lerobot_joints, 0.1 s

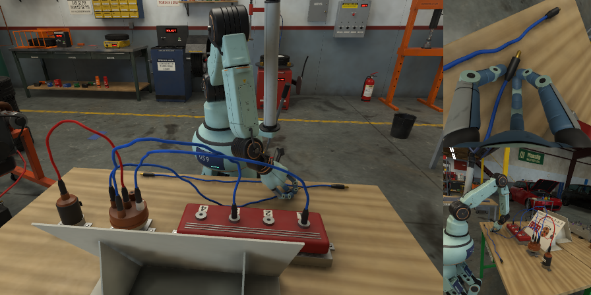R joints -43 39 122 -111 -39 103, 145 400 17, -48 46 -75, 60 79 10, 13, tips 0 -29 146, 7 3 148, -6 3 147. Torso joints 271. Base. Camera 900 594 555, -76 -48 -44, -53 85 -1
{"j1.pos": -43.3, "j2.pos": 39.2, "j3.pos": 121.6, "j4.pos": -111.0, "j5.pos": -38.9, "j6.pos": 103.2, "grip.pos": 9, "thumb_x.pos": 0.0, "thumb_y.pos": -29.3, "thumb_z.pos": 146.5, "index_x.pos": 6.7, "index_y.pos": 2.5, "index_z.pos": 148.2, "middle_x.pos": -6.3, "middle_y.pos": 3.0, "middle_z.pos": 146.9, "t1.pos": 270.6, "forward.pos": 0.0, "left.pos": 0.0, "turn_left.pos": 0.0}

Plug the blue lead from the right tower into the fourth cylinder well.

{"j1.pos": -43.3, "j2.pos": 39.7, "j3.pos": 121.3, "j4.pos": -110.7, "j5.pos": -38.8, "j6.pos": 102.9, "grip.pos": 0, "thumb_x.pos": 0.0, "thumb_y.pos": -25.2, "thumb_z.pos": 146.5, "index_x.pos": 3.6, "index_y.pos": 1.5, "index_z.pos": 146.9, "middle_x.pos": -4.0, "middle_y.pos": 1.9, "middle_z.pos": 146.2, "t1.pos": 270.5, "forward.pos": -0.1, "left.pos": 0.1, "turn_left.pos": 0.0}
